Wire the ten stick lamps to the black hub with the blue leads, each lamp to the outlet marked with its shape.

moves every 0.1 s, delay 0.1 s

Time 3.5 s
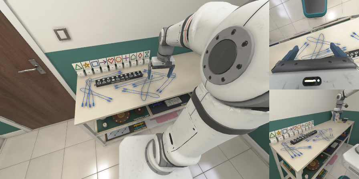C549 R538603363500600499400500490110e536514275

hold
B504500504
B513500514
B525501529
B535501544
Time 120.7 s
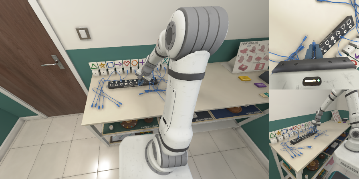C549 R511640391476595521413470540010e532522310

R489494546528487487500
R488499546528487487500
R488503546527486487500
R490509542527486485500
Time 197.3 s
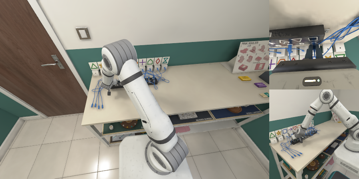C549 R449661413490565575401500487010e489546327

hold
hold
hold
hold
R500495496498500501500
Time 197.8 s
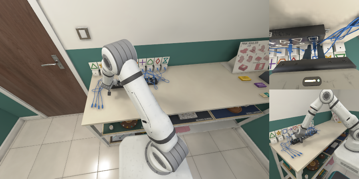C549 R449661413490565575401500487019e489546327

R500487489495499504500
R499482482490498509500
R497486476482496514500
R495493476479495514500
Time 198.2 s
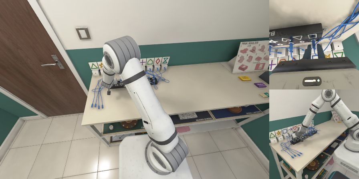C549 R449657409485569571401493486019e493541324

R496498479482496510500
R496500482486497507500
R495499484488497506500
R497499485488497505500
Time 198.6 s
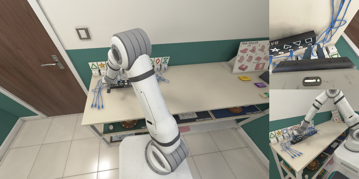C549 R447655400469581549405473485019e500535322

R496500480485496505500
R493500469478495505500
R490500460472494504500
R490500456469493501500
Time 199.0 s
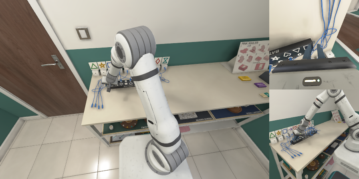C549 R444654390461588526408463487019e503534321

R490501456468492498500
R490501458469492494500
R490502460470491491500
R491504463471491487500
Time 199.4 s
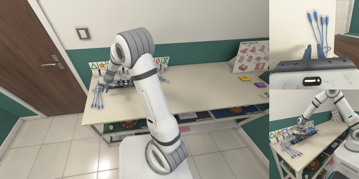C549 R441655373465592484407463494019e499538326

R493506468472491484500
R495507474474490480500
R496511480478491479500
R498517485483492480500
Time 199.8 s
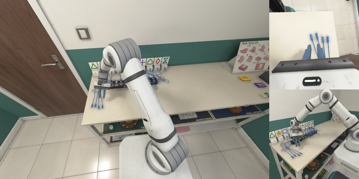C549 R438657361491585448402484492019e487553333

R500517489488495484500
R501510494493497491500
hold
hold
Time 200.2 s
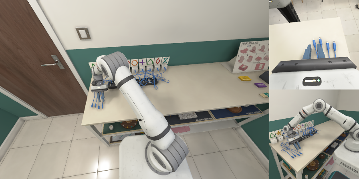C549 R438662357510576436401501487019e481562337

R500503493500496501500
R501508487500491501500
R501514486500490501500
R501517491501492500500
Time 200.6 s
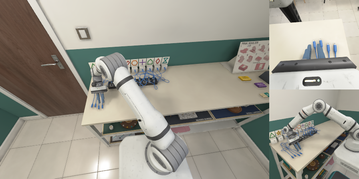C549 R438664354514576437402501479019e479563336

R501516496
R501512498500498500500
R501509499
R500507500
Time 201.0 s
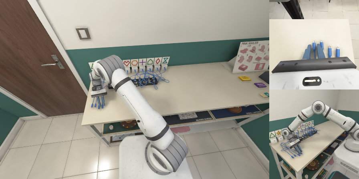C549 R439670352517576438403501474019e477566336

hold
hold
hold
R500503500501500500481
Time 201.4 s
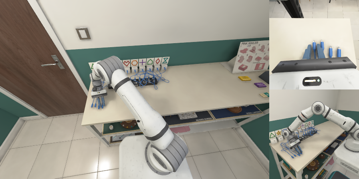C549 R438671352517576438404500474019e477566336

hold
hold
hold
hold
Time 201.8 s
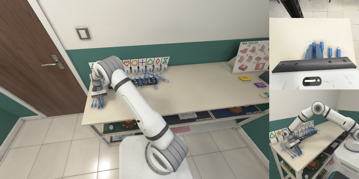C549 R438671352517576438404500474010e477566336

hold
R501489500501501501500
R501474501502501503500
R501457503508503510500
R502451506513504517500
R505453513517506522500
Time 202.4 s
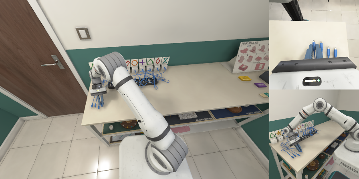C549 R439662353512580441403496475010e481557332

R507460519519508523500
R509469528522510521500
R511475534524510519500
R514482541525511516500
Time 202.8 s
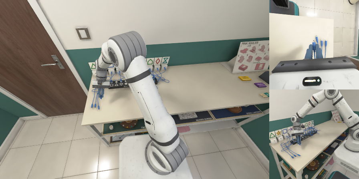C549 R441645362477592469406470482010e502533319

R516487546525511513500
R517491549526511509500
R517493551527511506500
R517497552527511503500
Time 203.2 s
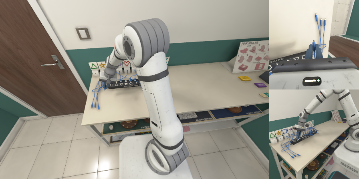C549 R447640378460592501410461483010e509528315

R518499553527511501500
R517503552527510497500
R516506550528510493500
R514511544528510489500
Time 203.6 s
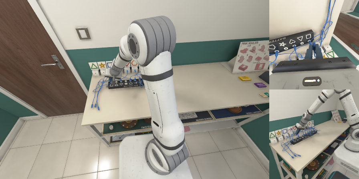C549 R455640401463582544407467482010e510528316

R511516536526509485500
R508526523521507482500
R503532512516505483500
R500530504510503489500
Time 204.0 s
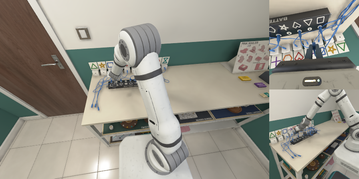C549 R460647414485568572401493485010e500536323

R499520501
R500510500
hold
R499501499
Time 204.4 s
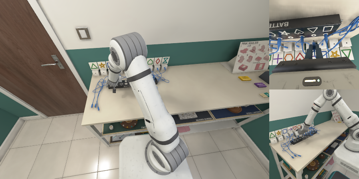C549 R460654415490564576401500487010e497540326

hold
hold
R499504500
R499508499
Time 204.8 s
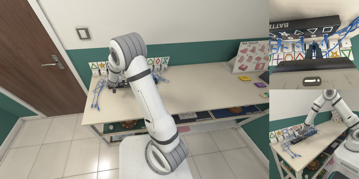C549 R460654414490564576401500487010e497540326

R500510499
R500508500
R500507500
R500507500
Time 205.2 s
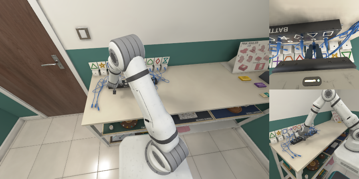C549 R459658414490564576401500487010e495542328

R500507500499500500500
R500510499
R500513499497500500500
R500515499
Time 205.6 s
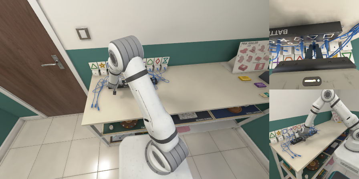C549 R459660415490564576401500487010e494544329

hold
R500511499
hold
hold
R500505499498499499500
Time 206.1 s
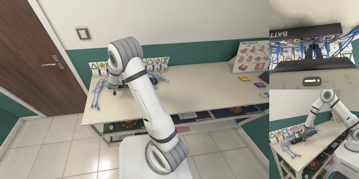C549 R459661415490564576401500487010e494544330

R500500499499499499500
R500499499
R500499499499500500500
hold
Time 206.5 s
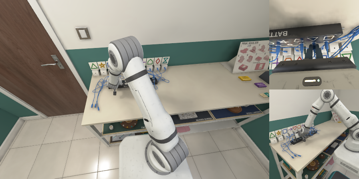C549 R459661414490564576401500487010e494544329

hold
R500499499500500500510
R500499499500500500509
hold
hold
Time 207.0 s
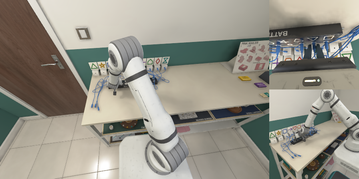C549 R459661414490564576401500487020e494544329

R500495497499498499500
R500487490498495497500
R498483484497487493500
R495488481494479488500
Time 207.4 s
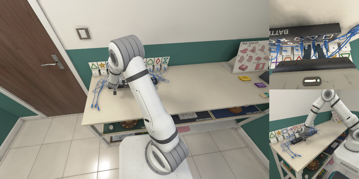C549 R459658412488566574402503482019e497540326

R493493480493473484500
R491496478493470484500
R489497475494469485500
R489498474494468486500
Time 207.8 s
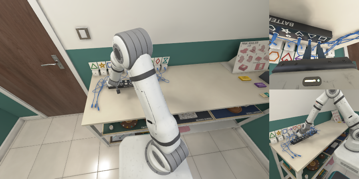C549 R456655403477576561418518446019e502534321

R488499474495469487500
R489500474496472488500
R489500475497473489500
R488500473497472490500
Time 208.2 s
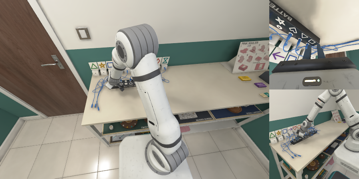C549 R452654394469583547446525420019e503532319

R487499471497469490500
R485499470497467491500
R485499470497466491500
R486500470497466491500
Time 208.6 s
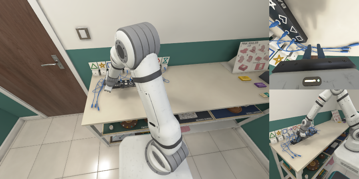C549 R447654383466589529488527404019e503531316

R487500470497466491500
R488501471497467492500
R487501472497467493500
R488501473497466494500
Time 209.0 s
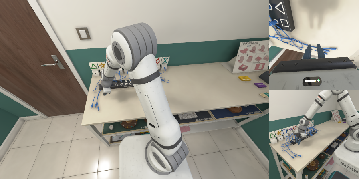C549 R441654369468595507541521411019e500531315

R488501474497465494500
R490502475497466495500
R490502476497466495500
R490502478496466495500
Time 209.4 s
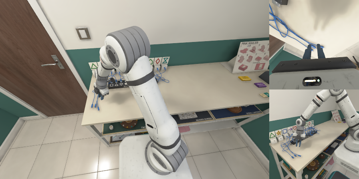C549 R437655359477597490579513440019e495534315

R491503480496465495500
R492504483495466496500
R494505485494466496500
R495506487493466496500
